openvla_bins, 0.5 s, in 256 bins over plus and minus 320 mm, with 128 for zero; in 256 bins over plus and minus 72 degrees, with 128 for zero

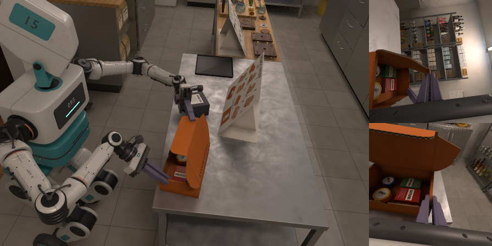R -73 222 1172, 74 60 30, -23 64 -73, 9. L 31 -13 1223, 21 67 -71, 8 -74 -67, 2. Base. Camera 1023, 5 -74 -67

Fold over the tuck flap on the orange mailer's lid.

128 128 128 128 128 128 0 108 134 140 127 131 124 0 128 128 128
